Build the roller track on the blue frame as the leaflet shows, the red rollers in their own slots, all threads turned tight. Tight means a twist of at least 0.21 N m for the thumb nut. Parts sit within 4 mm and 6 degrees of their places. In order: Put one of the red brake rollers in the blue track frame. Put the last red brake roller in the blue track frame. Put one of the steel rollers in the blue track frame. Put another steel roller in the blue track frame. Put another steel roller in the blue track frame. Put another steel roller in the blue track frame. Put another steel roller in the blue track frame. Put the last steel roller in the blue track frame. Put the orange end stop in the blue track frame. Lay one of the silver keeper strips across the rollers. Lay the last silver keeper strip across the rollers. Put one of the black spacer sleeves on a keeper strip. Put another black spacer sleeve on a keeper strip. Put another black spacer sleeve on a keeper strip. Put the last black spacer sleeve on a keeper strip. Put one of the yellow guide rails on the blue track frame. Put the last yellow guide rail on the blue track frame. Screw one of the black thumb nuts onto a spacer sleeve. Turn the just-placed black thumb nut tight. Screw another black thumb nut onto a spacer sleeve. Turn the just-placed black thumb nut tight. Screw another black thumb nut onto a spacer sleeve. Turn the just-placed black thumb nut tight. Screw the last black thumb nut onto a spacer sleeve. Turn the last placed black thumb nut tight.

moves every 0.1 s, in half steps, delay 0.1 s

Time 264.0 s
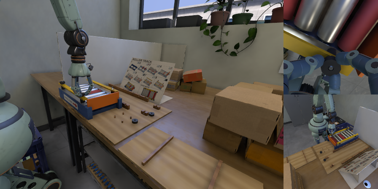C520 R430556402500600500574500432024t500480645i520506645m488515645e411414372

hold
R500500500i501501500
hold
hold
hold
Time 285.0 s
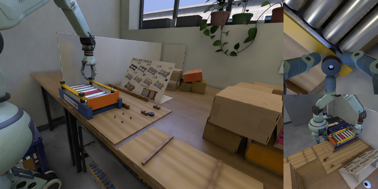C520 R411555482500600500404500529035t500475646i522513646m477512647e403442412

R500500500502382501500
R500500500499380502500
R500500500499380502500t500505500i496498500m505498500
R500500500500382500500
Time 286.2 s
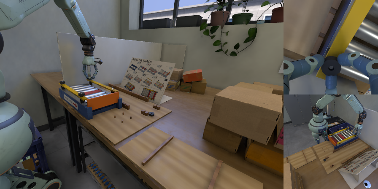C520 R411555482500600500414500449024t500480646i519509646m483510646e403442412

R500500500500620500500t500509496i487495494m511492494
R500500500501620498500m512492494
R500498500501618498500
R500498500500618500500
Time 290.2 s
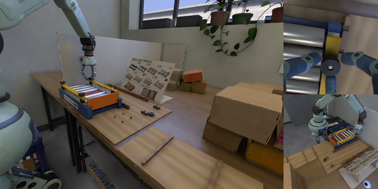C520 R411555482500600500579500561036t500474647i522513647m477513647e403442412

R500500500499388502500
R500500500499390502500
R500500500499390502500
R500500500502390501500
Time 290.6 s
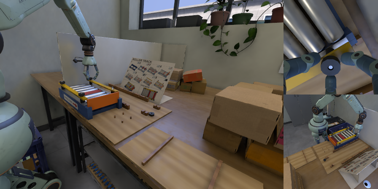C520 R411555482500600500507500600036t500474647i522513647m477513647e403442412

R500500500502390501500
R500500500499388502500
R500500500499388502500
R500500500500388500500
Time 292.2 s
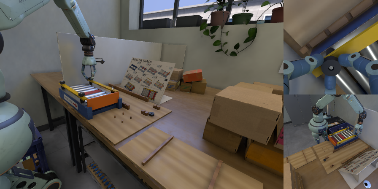C520 R411555482500600500461500408025t500480646i518510646m482510646e403442412

R501498498501614498500t500507497i490495495m509495496
R501498498500620497500t500508497i489495495m510494496
R500498500498620499500t500509496i488494493m511493494
R500498500500620500500i487493494m512493494
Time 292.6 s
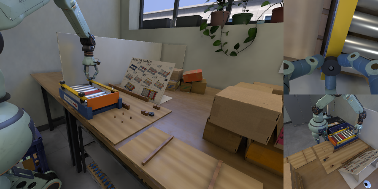C520 R411555482500600500405500469024t500480646i518510646m483510646e403442412

R500498500501618498500
R498498499501620498500
R498498499500618500500
R500498500500618500500
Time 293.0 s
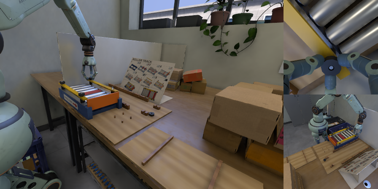C520 R411555482500600500416500555023t500480646i517509646m483509646e403442412

R500498500498618499500
R500498500500620497500
R500500500501618498500
R500498500501618498500
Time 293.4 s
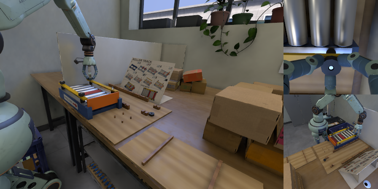C520 R411555482500600500490500599023t500480646i518509646m483509646e403442412

R500498500500620500500
R499500502500618500500
R500498500501618498500
R500498500501618498500
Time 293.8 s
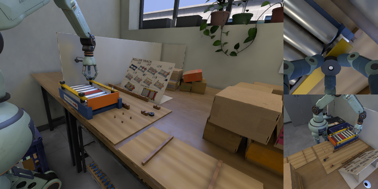C520 R411556482500600500571500570023t500480646i517509646m483509646e403442412

R500500500500620500500
R502498501498620499500
R502498501498618499500
R500500500501618498500t500510496m512495495
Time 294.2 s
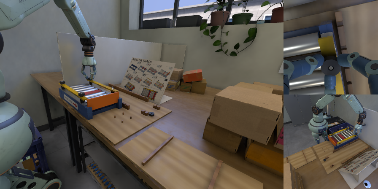C520 R411556482500600500599500488023t500480646i517509646m483509646e403442412

R500498500501618498500
R500498500500618497500
R502500501498620499500
R502500501500612500500t500507497i490495495m509496496
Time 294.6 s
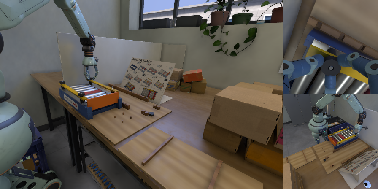C520 R411556482500600500553500415023t500480646i517509646m483509646e403442412

R501498498500570500500t500502499i497498499m503498499
R501498498500526500500t500499500i501500500m499500500
Rt500497500i503501500m497502500
R500500500t500496500i504502500m497502500
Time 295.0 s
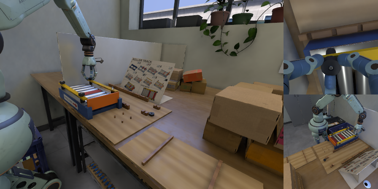C520 R411555482499600500513500401026t500479646i518510647m481510647e403442412

hold
Ri502502500m498501500
R500500500500492500500t500499500m499501500
R500500500500452500500t500499500i501501500m499501500
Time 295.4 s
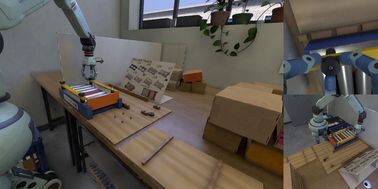C520 R411555482499600500514500401033t500475646i522512646m478511647e403442412

R500500500500408500500m499501500
R500500500500388500500
R500500500500386500500
R500500500499384502500
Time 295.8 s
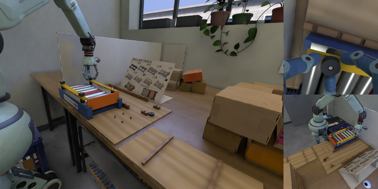C520 R411555482500600500572500431035t500474646i522512647m477512647e403442412

R500500500499384502500
R500500500500386503500
R500500500500384503500
R501500498502384501500
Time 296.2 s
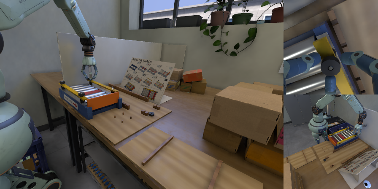C520 R411555482500600500599500510035t500474646i522512647m477512647e403442412

R500500500500384500500
R500500500500384500500
R500500500499384502500
R500500500499384502500
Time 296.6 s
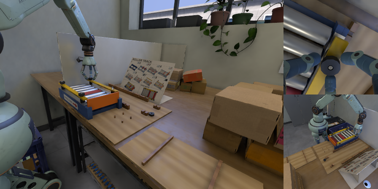C520 R411555482500600500556500583035t500474646i522512647m477512647e403442412

R500500500499384502500
R500500500499384502500
R500500500502384501500
R500500500502384501500
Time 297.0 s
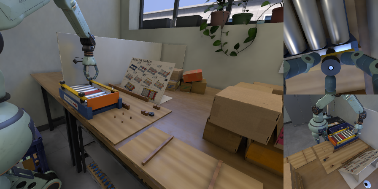C520 R411555482500600500473500596035t500474646i522512647m477512647e403442412

R500500500500384500500
R500500500499386502500
R500500500499386502500
R500500500500386500500
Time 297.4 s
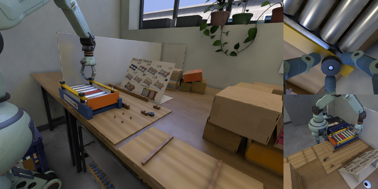C520 R411555482500600500409500541035t500474646i522512647m477512647e403442412

R500500500500384500500
R500500500500384500500
R500500500499384502500t500506500i495497500m505497500
R500500500500386503500t500503499i498499499m502499499
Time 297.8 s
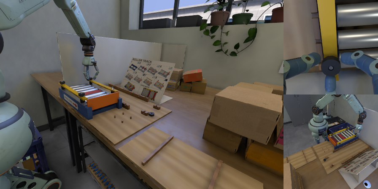C520 R411555482500600500410500456035t500475646i522512647m477512647e403442412

R500500500502394501500t500507497i491495496m509495496
R500500500500436500500t500499500i496498500m504498500
Rt500498501i498499501m499502501
R500500500500500500500t500503499i496498498m506499498
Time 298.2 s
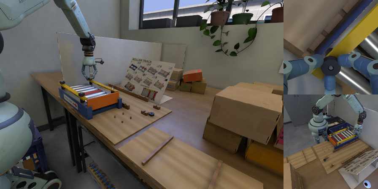C520 R411555482500600500451500413026t500478645i518510646m481509646e403442412

R500500500500512500500t500510496i488493493m513494493
R500500500500550500500t500515493i482490489m519490489
R500500500501588498500t500509497i488493494m513493494
R500500500501606498500t500509496i486493493m513493493
